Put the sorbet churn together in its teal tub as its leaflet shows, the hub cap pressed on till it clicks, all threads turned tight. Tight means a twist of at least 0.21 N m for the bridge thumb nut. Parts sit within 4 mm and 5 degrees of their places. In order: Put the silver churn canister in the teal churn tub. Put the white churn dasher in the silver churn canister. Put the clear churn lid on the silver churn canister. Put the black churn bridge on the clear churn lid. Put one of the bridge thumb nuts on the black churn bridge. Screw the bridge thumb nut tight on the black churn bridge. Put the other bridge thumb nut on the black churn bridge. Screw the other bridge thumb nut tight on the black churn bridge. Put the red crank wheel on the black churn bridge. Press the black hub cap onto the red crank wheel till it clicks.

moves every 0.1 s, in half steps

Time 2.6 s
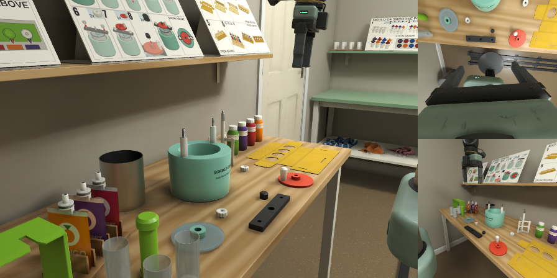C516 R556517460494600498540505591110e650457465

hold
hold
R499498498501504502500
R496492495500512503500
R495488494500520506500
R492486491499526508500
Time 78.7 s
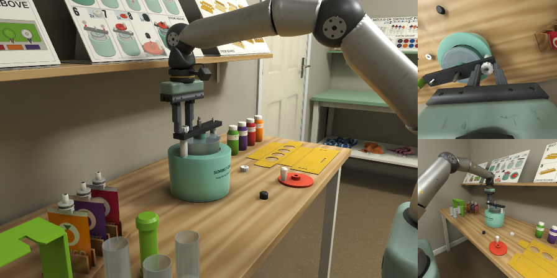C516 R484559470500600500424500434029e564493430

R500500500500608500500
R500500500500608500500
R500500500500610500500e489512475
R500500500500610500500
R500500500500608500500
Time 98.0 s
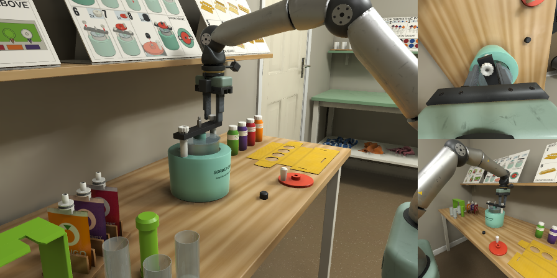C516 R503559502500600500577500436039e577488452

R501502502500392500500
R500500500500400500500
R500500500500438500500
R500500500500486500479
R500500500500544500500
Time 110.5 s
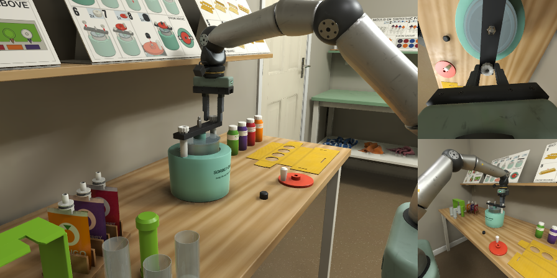C516 R504560502500600500407500536032e568492440

R500498500500390500500
R500500500500392500500
R501500502500392500500
R498500501500392500500
R500498500500392500500
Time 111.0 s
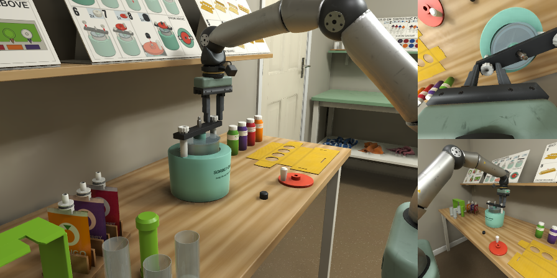C516 R504560502500600500429500430038e572489444

R500500500500390500500
R500500500500392500500e509498513
R500500500500392500500
R499500498500392500500
R500500500500392500500
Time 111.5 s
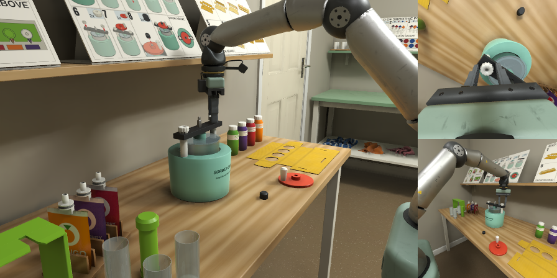C516 R504559502500600500525500403038e576488449

R500498500500392500500
R500500500500390500500
R500500500500392500500
R500500500500392500500
R500500500500398500500
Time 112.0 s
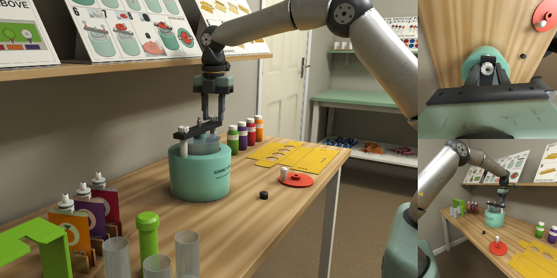C516 R503559502500600500596500473038e579488454

R500502500500438500500
R500500500500488500480
R500500500500544500500e491498487
R500500500500588500500
R500500500500606500500
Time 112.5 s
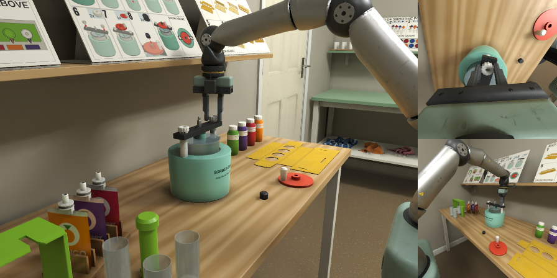C516 R503559502500600500594500466029e578488453

R500500500500608500500
R500500500500608500500
R500500500500608500500
R502500499500608500500
R502500499500608500500
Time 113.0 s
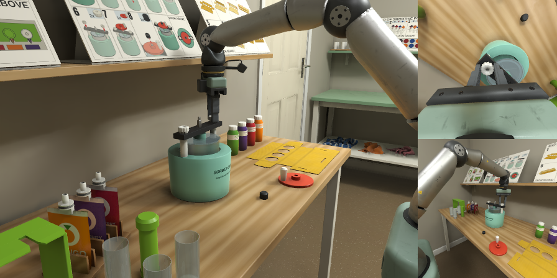C516 R503559502500600500519500402029e576488449

R502500499500610500500
R502500499500610500500e483506477
R502500499500608500500
R502500499500608500500
R502500499499608498500
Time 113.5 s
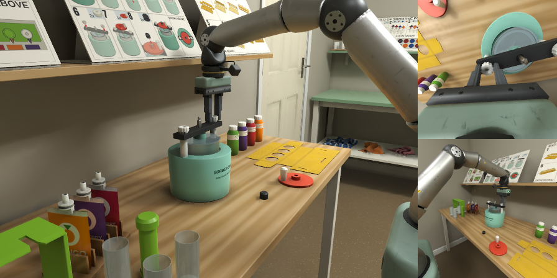C516 R503559503500600500424500435029e572489444

R502500499499608498500
R500500497500608500500
R500500497500608500500
R500500497500610500500e480512477
R500500497500608500500
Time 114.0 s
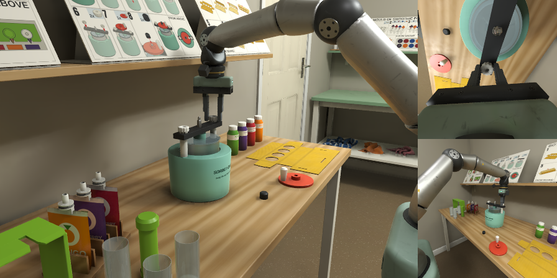C516 R504560503500600500405500532029e568492439

R500500497500608500500
R500500497500602500500
R499500498500562500500
R499500498500520500500
hold
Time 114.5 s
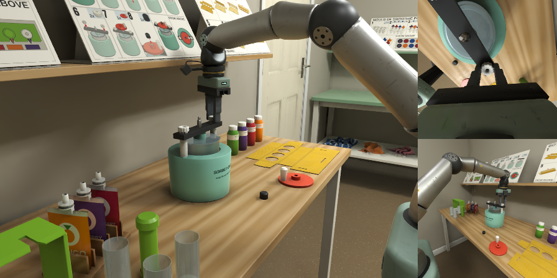C516 R504560503500600500448500585029e565494436

hold
R499500498500454500510
R499500498500406500509
R500500500500390500500
R501498502500392500500
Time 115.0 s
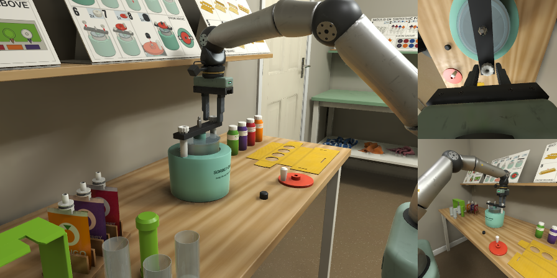C516 R503560502500600500411500545038e567492439

R500500500500392500500e512492514
R500500500500392500500
R500500500500392500500
R501498502500392500500
R500500500500392500500
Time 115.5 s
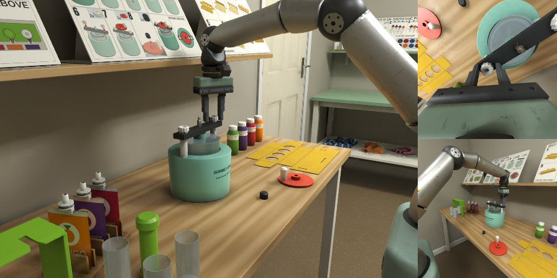C516 R504559502500600500416500446038e571490443

R500500500500392500500
R500500500500392500500
R500500500500392500500
R500498500500390500500e509498513
R500498500500390500500
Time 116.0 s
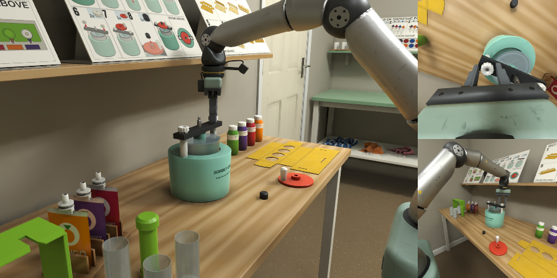C516 R504559502500600500505500400038e575488448

R499500498500392500500
R500500500500392500500
R500500500500392500500
R500500500500392500500
R500500500500392500500
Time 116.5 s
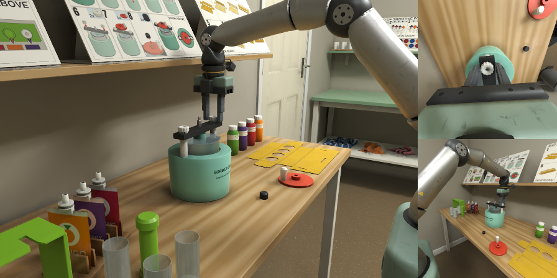C516 R504559502500600500583500445038e578488453

R500500500500400500500
R500500500500438500500
R500502500500486500480
R500502500500544500500
R500500500500588500500
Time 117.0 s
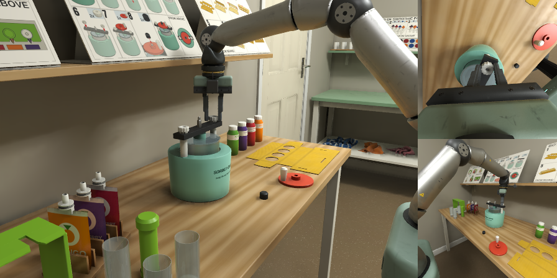C516 R503559502500600500599500486029e579488455

R500500500500606500500e486498478
R500500500500610500500
R500500500500610500500
R500500500500608500500
R502500499500608500500
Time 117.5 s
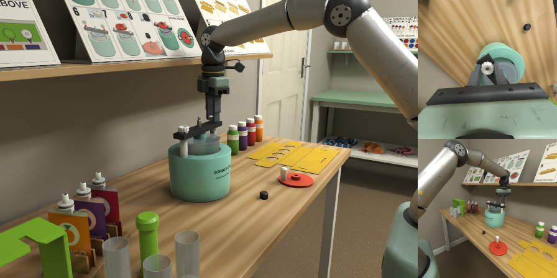C516 R503559502500600500538500408029e576488450

R502500499500608500500
R502500499500608500500
R502500499500608500500e483508477
R502500499499610498500
R502500499499608498500
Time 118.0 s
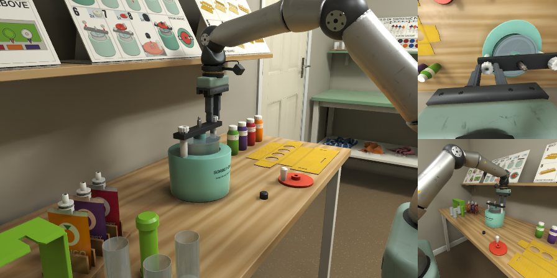C516 R503559503500600500440500420029e572490445

R502502499500608500500
R502502499500610500500
R500500497499608498500
R500500497499608498500
R500500497500608500500
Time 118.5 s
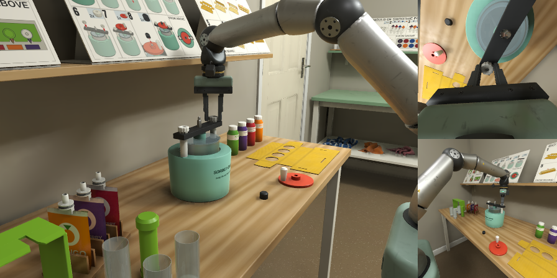C516 R504559503500600500401500512029e569491440

R500500497500608500500e480510477
R500500497500608500500
R500500497500600500500
R499500498500562500500
R499500498500522500500
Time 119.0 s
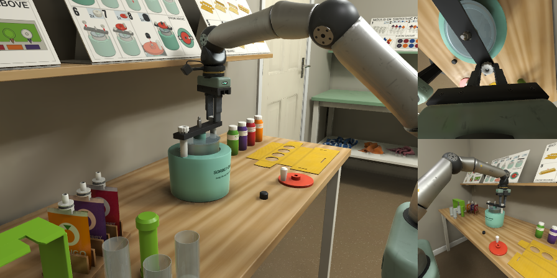C516 R504559503500600500447500585029e565494436

hold
hold
R499500498500452500510
R499500498500406500500
R499500498500390500500
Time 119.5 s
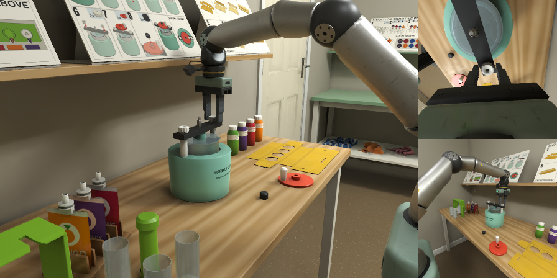C516 R503560502500600500422500563039e566493437

R501500502500390500500
R500500500500392500500
R500500500500392500500e512494514
R500500500500392500500
R500500500500392500500
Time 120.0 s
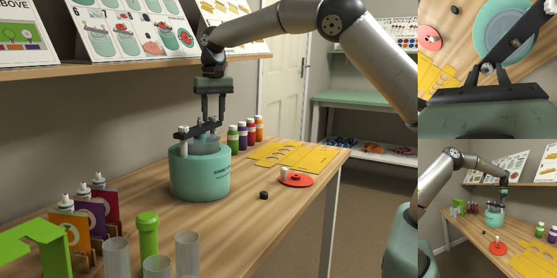C516 R503560502500600500407500464039e570490442

R501498502500392500500
R500498500500392500500
R500500500500390500500
R500500500500390500500
R500500500500392500500
